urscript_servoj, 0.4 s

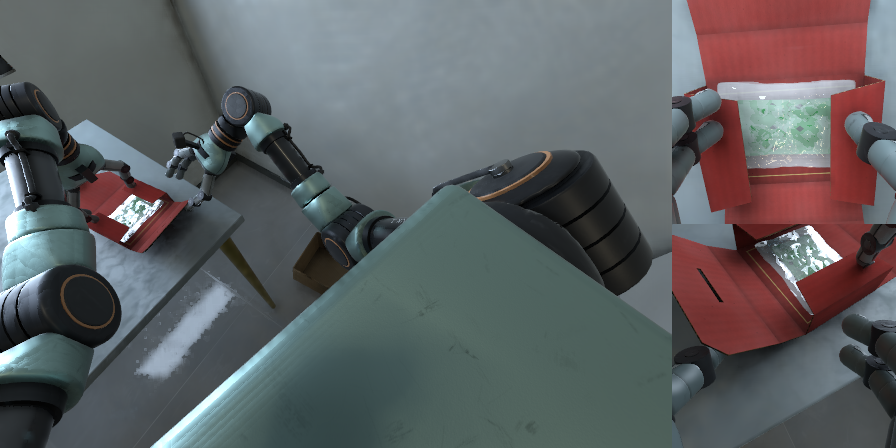R joints 29 -1 86 48 -93 21, 608 -56 837, 23 76 -61, 97 -20 12, 76, tips 0 -47 146, 12 46 147, -12 46 147. L joints 62 -18 41 -14 -96 118, 693 74 835, 15 7 -99, 27 -96 -3, 83, tips 0 50 146, 12 -49 147, -12 -50 147. Torso joints 591. Base. Camera 103 -46 1336, 37 -34 -87, -68 -74 0
servoj([0.5089, -0.0147, 1.4984, 0.8454, -1.6182, 0.3643]) # right
rq_move(101) # right
set_thumb([0.000, -0.047, 0.146]) # right
set_index([0.012, 0.046, 0.147]) # right
set_middle([-0.012, 0.046, 0.147]) # right
servoj([1.0769, -0.3142, 0.7128, -0.2514, -1.6775, 2.0641]) # left
rq_move(88) # left
set_thumb([0.000, 0.050, 0.146]) # left
set_index([0.012, -0.049, 0.147]) # left
set_middle([-0.012, -0.050, 0.147]) # left
set_torso([0.591])
set_base([0.000, 0.000, 0.0000])

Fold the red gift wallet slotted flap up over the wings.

servoj([0.5967, -0.0244, 1.3918, 0.8508, -1.6300, 0.3910]) # right
rq_move(104) # right
set_thumb([0.000, -0.046, 0.145]) # right
set_index([0.012, 0.045, 0.146]) # right
servoj([1.0760, -0.3142, 0.7122, -0.2520, -1.6762, 2.0634]) # left
rq_move(89) # left
set_middle([-0.012, -0.049, 0.147]) # left
set_base([0.000, 0.000, -0.0006])
